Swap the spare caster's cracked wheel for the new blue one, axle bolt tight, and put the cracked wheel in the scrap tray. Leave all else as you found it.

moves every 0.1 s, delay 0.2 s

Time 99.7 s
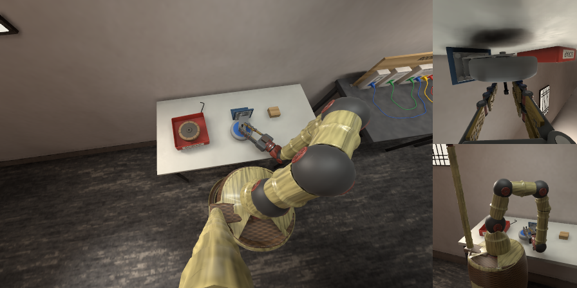C569 R543700354427504568432500427040e594593307

hold
hold
hold
Re513503518
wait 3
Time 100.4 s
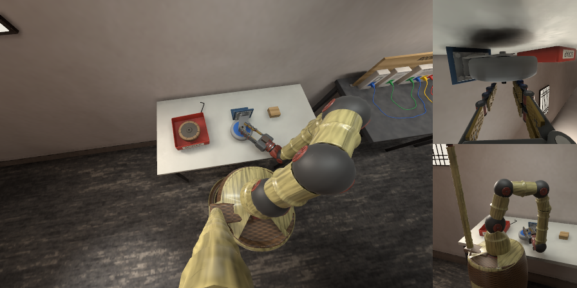C569 R543700354427504568432500427040e595592309

Re522505528
R499497498500500500478
R501490497
R503481497498500498500
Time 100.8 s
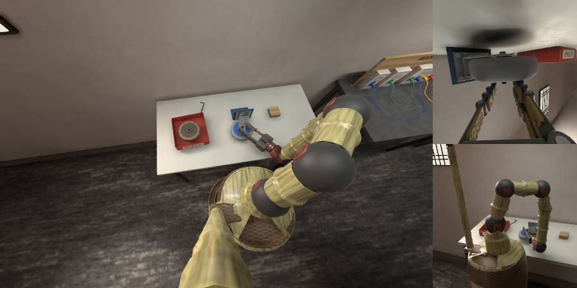C569 R543700354427504568432500427040e596593309

R503471498493500491500
R501465499488500485500
R498465508488508481500
R495470520492517479500
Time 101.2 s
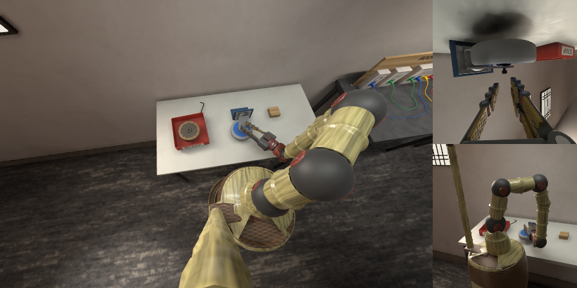C569 R544692353428514568431500427025e593582305

R494479527497523482500
R496487529501524487500
R498494529502524491500
R499496529499524492500
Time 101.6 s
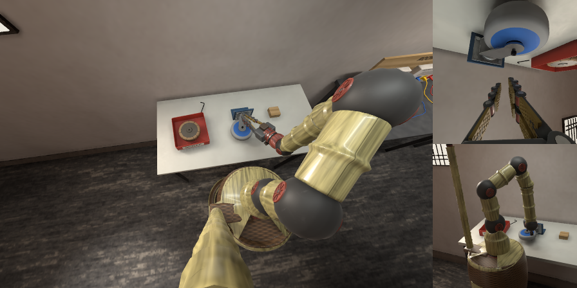C569 R543682362452537580418513445018e570554291

R499496527495524492500
R498496523491522492500
R497497510482513491500
R497498497473503490500
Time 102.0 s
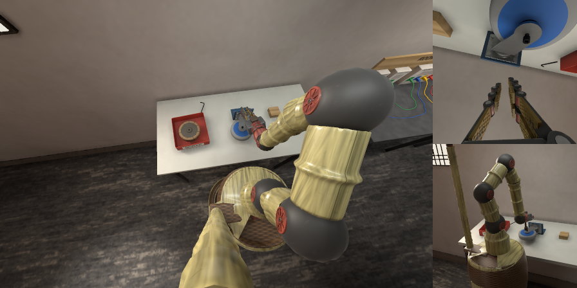C569 R542680373485544589406522473018e552550286

R499498485467495489500
R500499479467491489500
R500499482475491492500
R500499490485494496500
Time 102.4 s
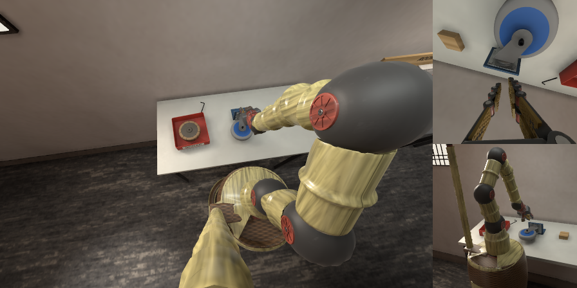C569 R541680371496574567409525467018e546539276

R501500495491497498500
R501499496493498498500
R501499496494497498500
R502499495494497498500
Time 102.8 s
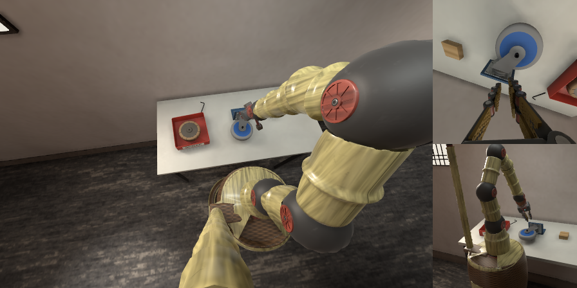C569 R541680367497587550413522455018e546533275

R504499495494498498500
R502499496494498498500
R499499495494497500500
R498500494494497500500
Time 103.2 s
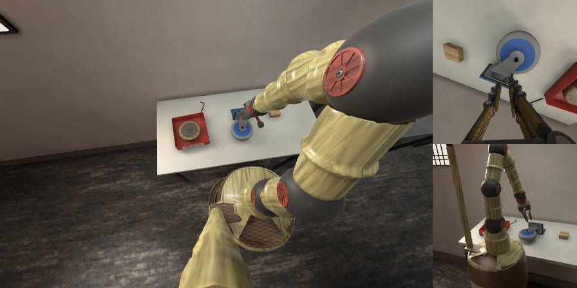C569 R541680365498591542416521451018e546529281

R500500494494497500500e500498511
R501503490487494499500
R501507482476490496500
R501517480473489496500
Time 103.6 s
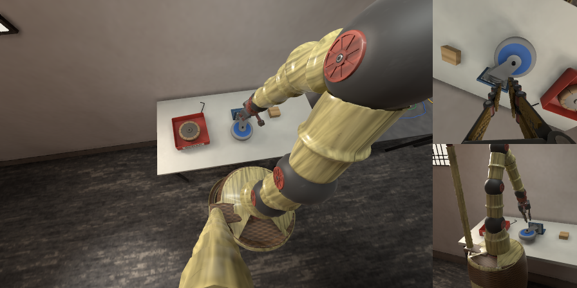C569 R541681363498594534418518446018e545527284

R501525485478491497500
R501528490487494498500
R501521494495497499500
R501510496
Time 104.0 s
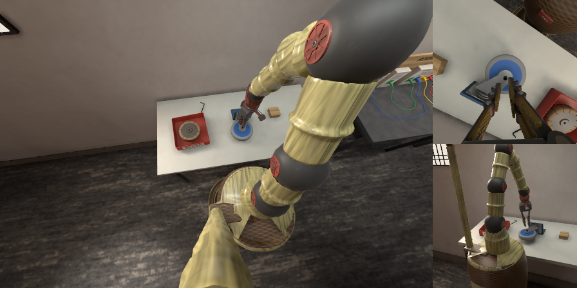C569 R541690357500600502427501432018e545531296

R501503497
hold
hold
hold
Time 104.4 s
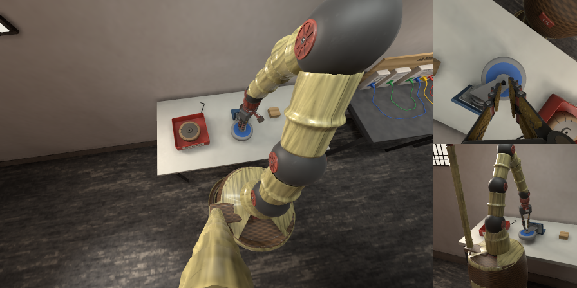C569 R541694356500600500428500431018e544535302

hold
R502498499
R503498500
hold
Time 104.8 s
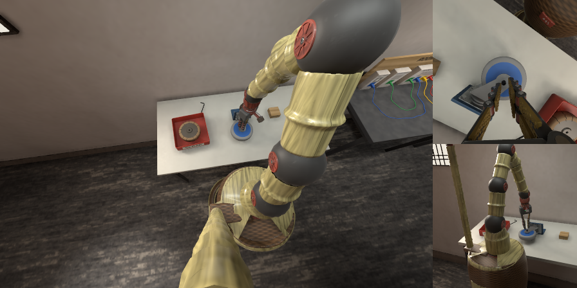C569 R541694356500600500428500431018e544535302

hold
hold
R507512493
R512523488
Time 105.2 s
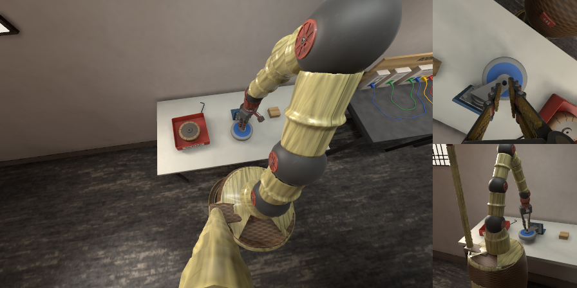C569 R541694356500600500428500431018e544535302

R515520489
R512507497
R500499506500500500500
R490498514
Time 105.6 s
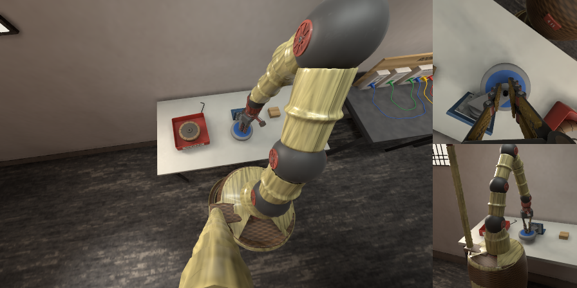C569 R545701353500600500428500431019e546538307

R484498521
R482498521
R484498510
R488498499
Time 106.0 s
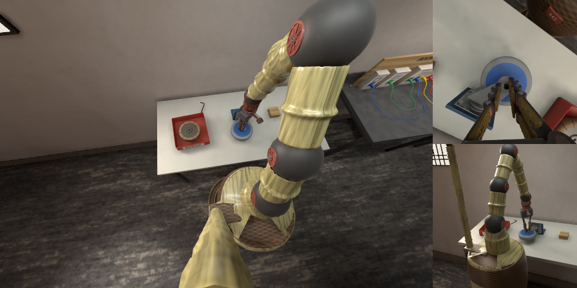C569 R541701358500600499428499431019e544539310

R501498486
R512498479
R520497478
R522498474
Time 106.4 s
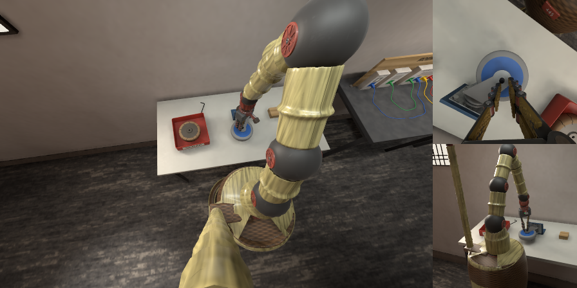C569 R538701357500600500428500431018e542539309

R518498485
R512498500
R500498515
R489500520
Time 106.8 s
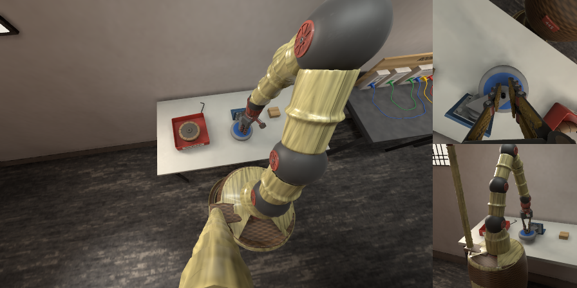C569 R545701352500600501428500431018e545537306

R482500522
R481498521
R484498510
R489498498
